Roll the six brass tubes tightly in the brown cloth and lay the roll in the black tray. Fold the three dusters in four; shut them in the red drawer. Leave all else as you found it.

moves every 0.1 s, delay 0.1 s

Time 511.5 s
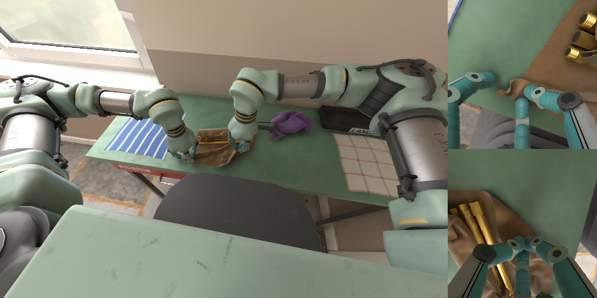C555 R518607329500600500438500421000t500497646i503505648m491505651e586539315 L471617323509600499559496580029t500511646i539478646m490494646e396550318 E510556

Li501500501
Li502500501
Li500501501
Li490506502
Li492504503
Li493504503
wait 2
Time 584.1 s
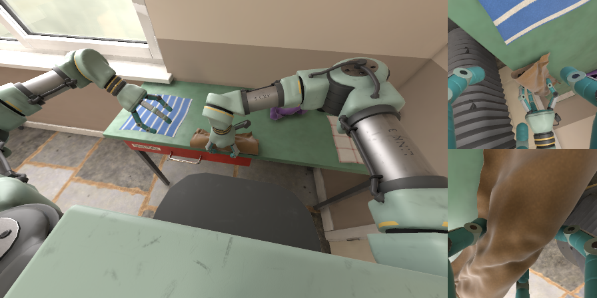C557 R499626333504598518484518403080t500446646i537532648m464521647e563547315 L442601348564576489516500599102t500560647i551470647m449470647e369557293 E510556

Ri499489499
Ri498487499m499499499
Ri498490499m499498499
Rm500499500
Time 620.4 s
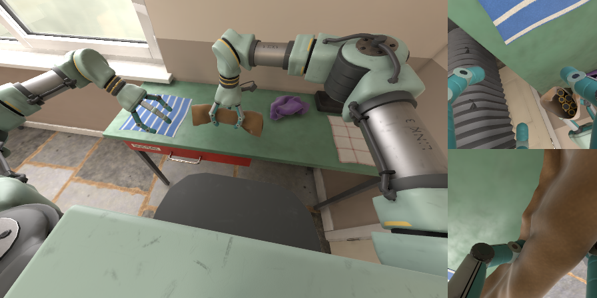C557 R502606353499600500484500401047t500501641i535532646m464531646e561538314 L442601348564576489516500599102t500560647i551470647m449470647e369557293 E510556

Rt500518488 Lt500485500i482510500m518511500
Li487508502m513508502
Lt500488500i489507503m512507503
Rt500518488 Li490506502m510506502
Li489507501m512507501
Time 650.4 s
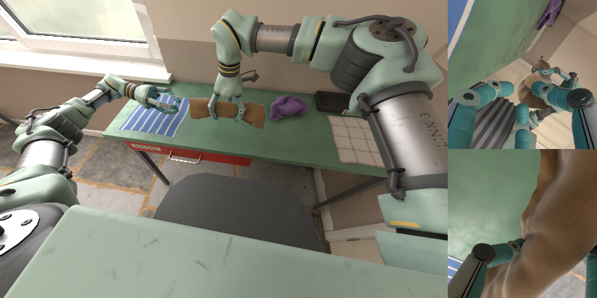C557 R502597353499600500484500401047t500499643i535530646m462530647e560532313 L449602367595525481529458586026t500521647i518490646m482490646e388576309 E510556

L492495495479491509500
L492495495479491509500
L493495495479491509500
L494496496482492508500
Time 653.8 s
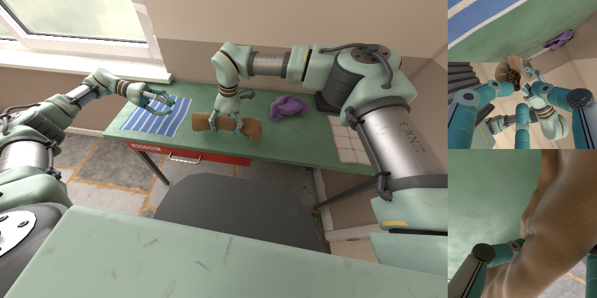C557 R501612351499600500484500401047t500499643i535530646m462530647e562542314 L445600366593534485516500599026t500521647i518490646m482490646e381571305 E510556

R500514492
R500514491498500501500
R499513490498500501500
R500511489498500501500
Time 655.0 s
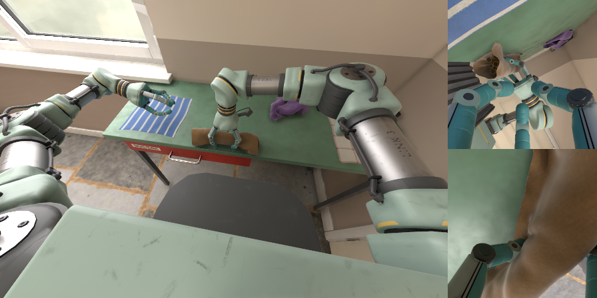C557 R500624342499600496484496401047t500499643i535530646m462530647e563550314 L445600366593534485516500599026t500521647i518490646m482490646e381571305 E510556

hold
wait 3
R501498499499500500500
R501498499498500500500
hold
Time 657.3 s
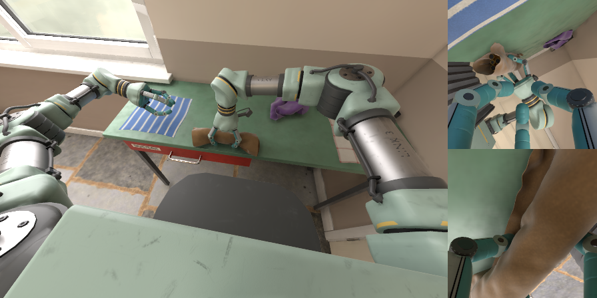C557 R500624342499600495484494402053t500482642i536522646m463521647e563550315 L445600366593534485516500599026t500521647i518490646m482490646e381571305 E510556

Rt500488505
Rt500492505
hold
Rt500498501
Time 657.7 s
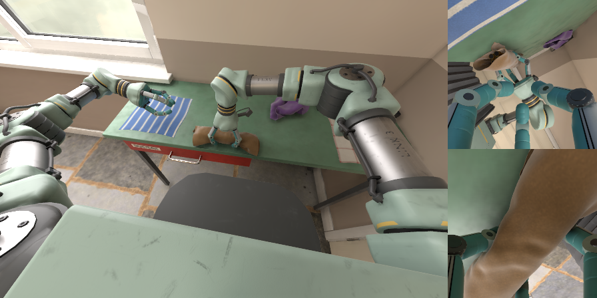C557 R500624342499600495484494401061t500468646i536521646m464521647e563550315 L445600366593534485516500599026t500521647i518490646m482490646e381571305 E510556

L501499499
hold
hold
hold
Rt500480500
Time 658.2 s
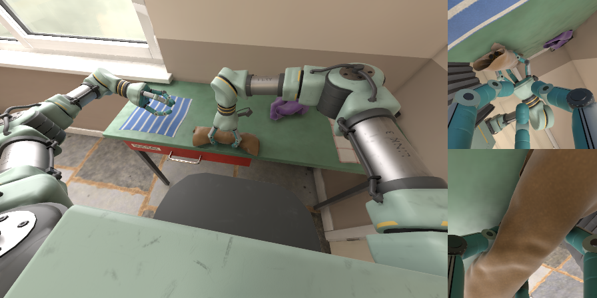C557 R500624342499600495484495401061t500468646i536521646m464521647e563550315 L445600366593534485516500599026t500521647i518490646m482490646e382571305 E510556

hold
hold
hold
hold
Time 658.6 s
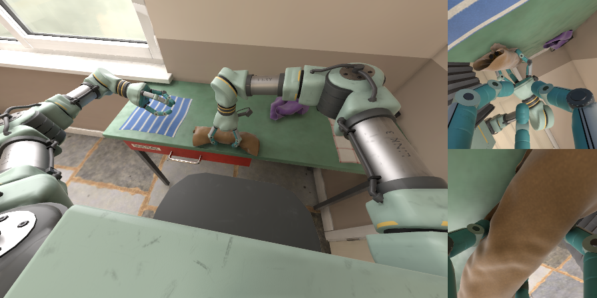C557 R500624342499600495484495401073t500450646i536521646m464521647e563550315 L445600366593534485516500599026t500521647i518490646m482490646e382571305 E510556

hold
Rt500499501
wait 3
Rt500487500
hold
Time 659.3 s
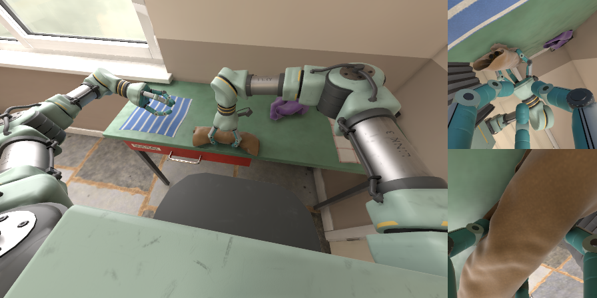C557 R500624342499600495484495401074t500449647i536521646m464521647e563549315 L445600366593534485516500599026t500521647i518490646m482490646e382571305 E510556

Rt500488500
Rt500491500
Rt500492500
Rt500493500
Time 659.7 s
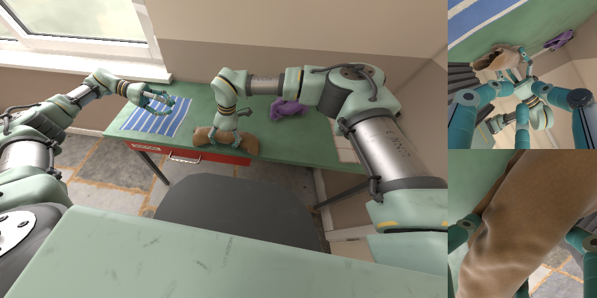C557 R500624342499600495484495401083t500435647i536521646m464521647e563549315 L445600366593534485516500599026t500521647i518490646m482490646e382571305 E510556

Rt500493500
Rt500493500
Rt500494500
hold
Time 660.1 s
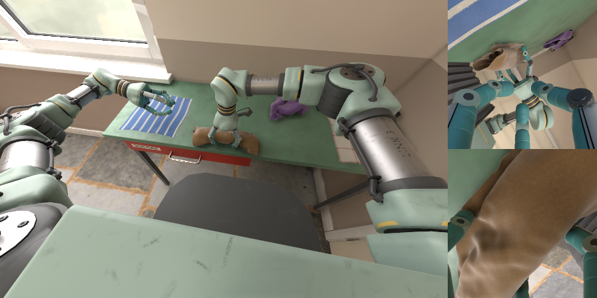C557 R500624342499600495484495401089t500426647i536521646m464521647e563549315 L445600366593534485516500599026t500521647i518490646m482490646e382571305 E510556

hold
hold
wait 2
Ri511506500m489506500
Ri518510500m481511500
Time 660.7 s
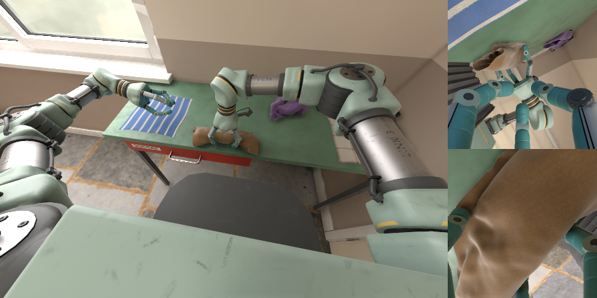C557 R500624342499600495484495401092t500422646i536521646m464521647e563549315 L445600366593534485516500599026t500521647i518490646m482490646e382571305 E510556

Ri517510500
Ri513507500m487508500
Ri509505500m491506500
Ri508504500m492505500
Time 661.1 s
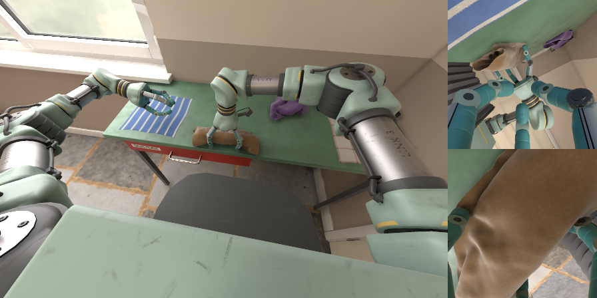C557 R500624342499600495484495401119t500422646i553531647m446531647e563549315 L445600366593534485516500599026t500521647i518490646m482490646e382571305 E510556

Rt500501500i507504500m493504500
Rt500503500i507504500m493504499
Ri506504499
Ri504502500
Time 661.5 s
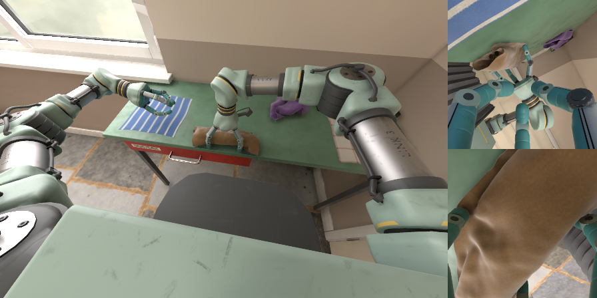C557 R500624342499600495484495401133t500422646i563536647m437537647e563549315 L445600366593534485516500599026t500521647i518490646m482490646e382571305 E510556

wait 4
R500500499
R501500501
R501500503
R502499505498500501500
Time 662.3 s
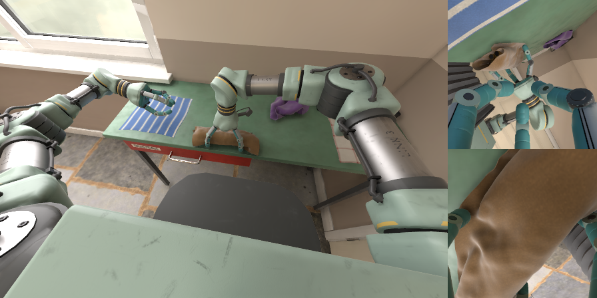C557 R500624342499600495484495401136t500424646i567538647m434538646e563550315 L445600366593534485516500599026t500521647i518490646m482490646e382571305 E510556

R502499506
R502499506
R502500505
R502500504
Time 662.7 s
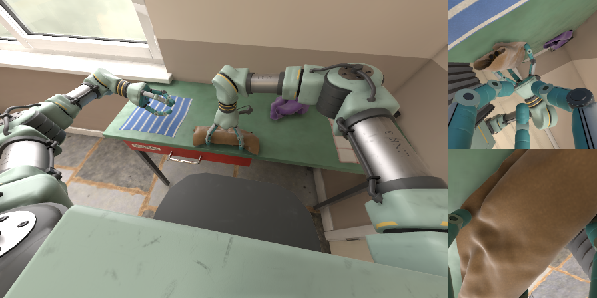C557 R500624344498600494484494402136t500425646i567538647m434538646e563550315 L445600366593534485516500599026t500521647i518490646m482490646e382571305 E510556

R501500502499500500500
hold
hold
R501500499
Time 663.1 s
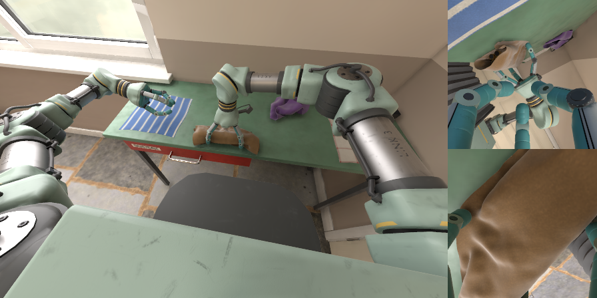C557 R501624345498600494484494402136t500425646i567538647m434538646e562550315 L445600366593534485516500599026t500521647i518490646m482490646e382571305 E510556

hold
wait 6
Ri511507495m491505497
Ri518511490m482510491
Ri518511490m482510491
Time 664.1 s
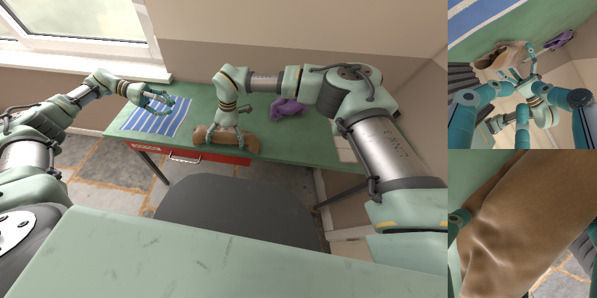C557 R501624345498600494484494402142t500425646i571541645m430541645e562550315 L445600366593534485516500599026t500521647i518490646m482490646e382571305 E510556

Ri515508491m485508491
Ri510505493m490506493
Ri507504495m492505495
Rm495503496
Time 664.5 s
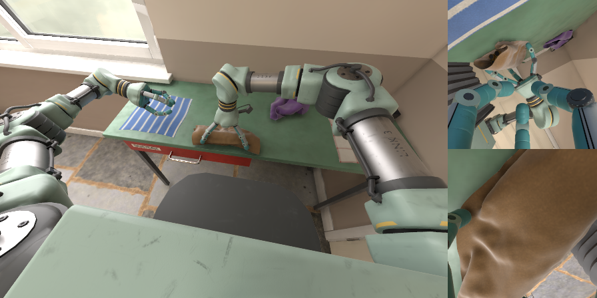C557 R501624345498600494484494402142t500424646i589551635m412551635e562550315 L445600366593534485516500599026t500521647i518490646m482490646e382571305 E510556

hold
R501501499t500503500
hold
hold
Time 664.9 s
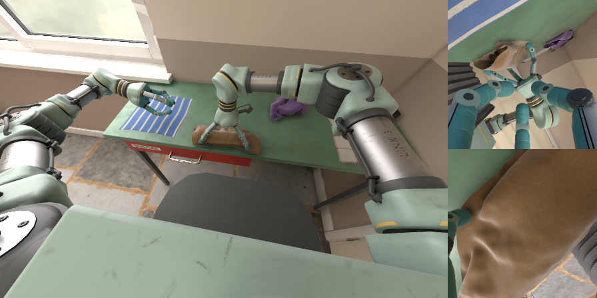C557 R501624346498600494484494401142t500425646i592553632m409553632e562550315 L445600366593534485516500599026t500521647i518490646m482490646e382571305 E510556

hold
R501501499498500500500t500503501
R501500500
R501499503496500501500t500504501
R502499505495500501500
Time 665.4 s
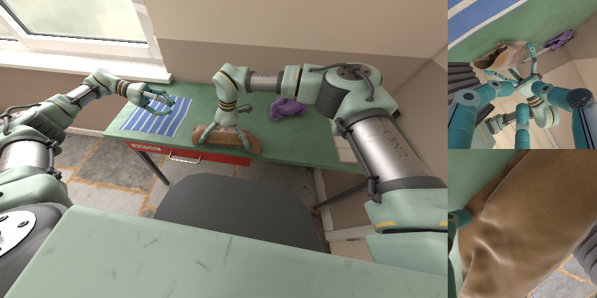C557 R501624346498600494484494402142t500426646i592553632m408553632e562550315 L445600366593534485516500599026t500521647i518490646m482490646e382571305 E510556

R502498506495500501500
R502498507495500501500t500502500
R502498507495500501500
R502498507495500501500
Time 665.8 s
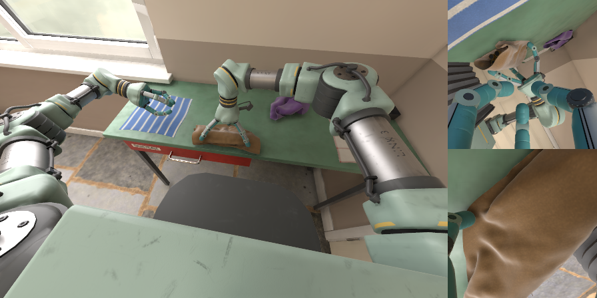C557 R501623348497599490484490402142t500430646i592553632m408553632e560550315 L445600366593534485516500599026t500521647i518490646m482490646e382571306 E510556

R502498506495500501500
R502499505
hold
R501500500498500500500
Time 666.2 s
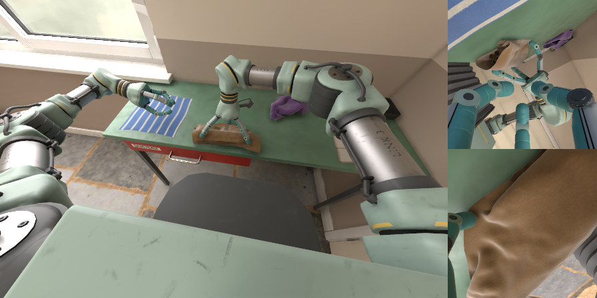C557 R502622351497599486484486402142t500431646i592554632m408553632e558550315 L445600366593534485516500599026t500521647i518490646m482490646e382571305 E510556

hold
hold
hold
hold
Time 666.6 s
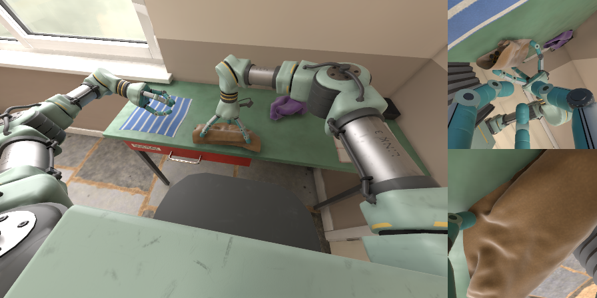C557 R502622351497599485484485402142t500430646i592554632m408553632e557550315 L445600366593534485516500599026t500521647i518490646m482490646e382571305 E510556

R501500500
R501500501
R502500504498500500500
R502500505
R502499506497500501500
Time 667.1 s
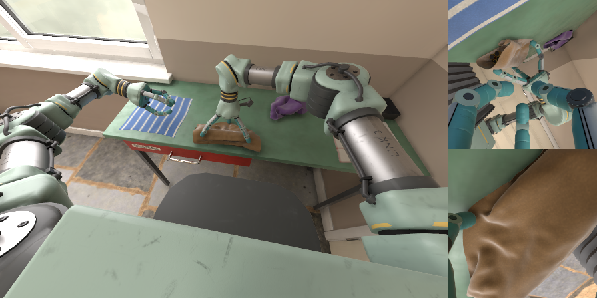C557 R502622352497599485484485402142t500430646i592554632m408553632e557550315 L445600366593534485516500599026t500521647i518490646m482490646e382571305 E510556

R502499506
R502499506
R502499506498500500500
R502500505498500500500
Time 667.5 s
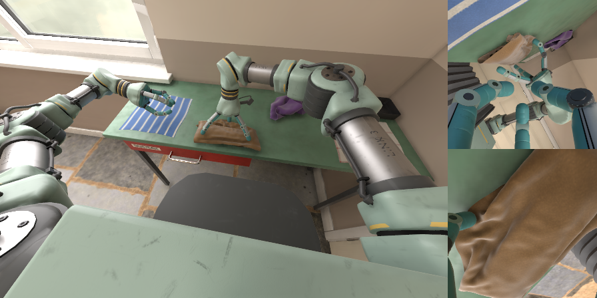C557 R502622354496599483484483403142t500430646i592554632m408553632e555550315 L445600366593534485516500599026t500521647i518490646m482490646e382571305 E510556

R501500504
R501500502
hold
hold
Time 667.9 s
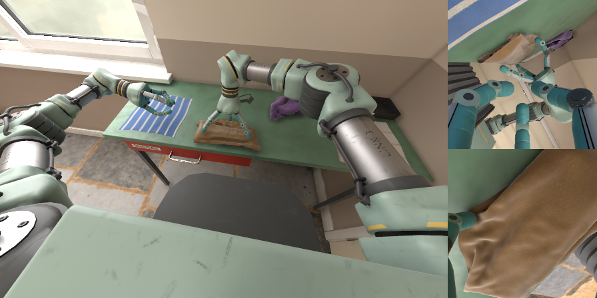C556 R501621356496598482485482403142t500431646i592554632m408553632e551549316 L443600366593534485516500599026t500521647i518490646m482490646e381570305 E510556

hold
hold
hold
hold
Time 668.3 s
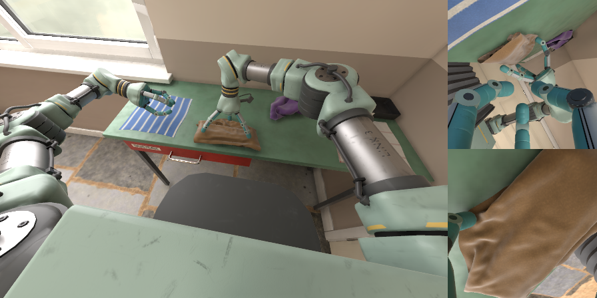C557 R502621356496598482484482403142t500431646i592554632m408553632e552550315 L445600366593534485516500599026t500521647i518490646m482490646e382571305 E510556

hold
R501495499501500500500
R501490501504500499500
R502484504509500499500
R502479508514500498500
R504481514517500498500
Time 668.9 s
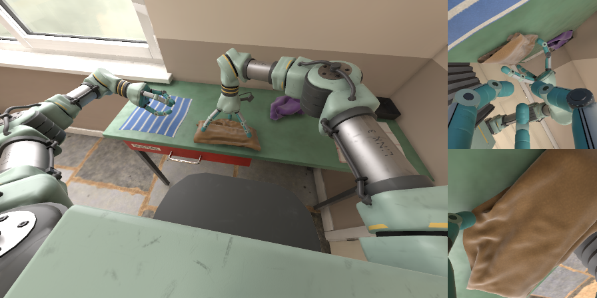C556 R501619357497599486485485402142t500430646i592554632m408553632e552548316 L443600366593534485516500599026t500521647i518490646m482490646e381570305 E510556

R504485521518500497500
R505491525518500497500
R505493527518500497500
R505495523516500498500
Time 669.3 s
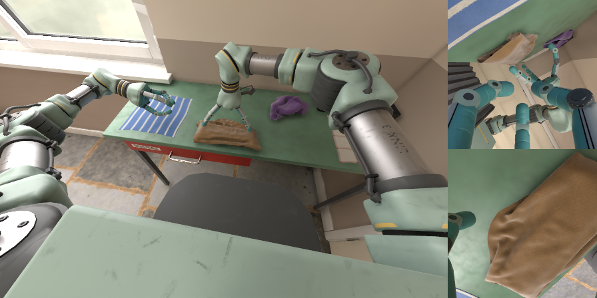C557 R504615363500600504484504401142t500430646i592554632m408553632e556544315 L445600366593534485516500599026t500521647i518490646m482490646e382571305 E510556

R504495518513500499500
R503496511
hold
hold
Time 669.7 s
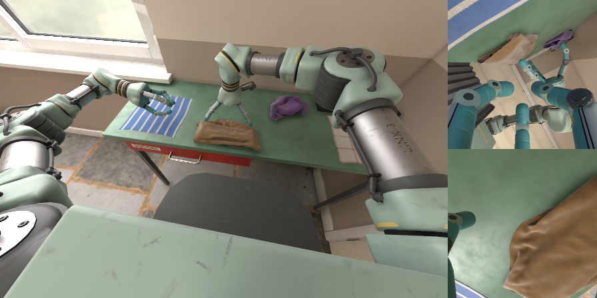C556 R503613371502598519485519403142t500430646i592554632m408553632e556542315 L443600366593534485516500599026t500521647i518490646m482490646e381570305 E510556

R501499499501500500500
hold
hold
hold
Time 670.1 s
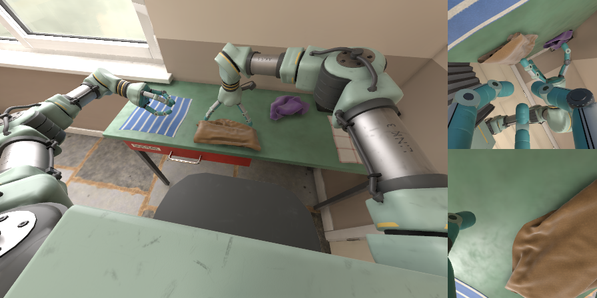C556 R503613371502598520485521403142t500430646i592554632m408553632e557542315 L443600366593534485516500599026t500521647i518490646m482490646e381570305 E510556

Ri490494508m511494509
Ri483490512m518490512
Rm518490512
Ri488493507m513492507
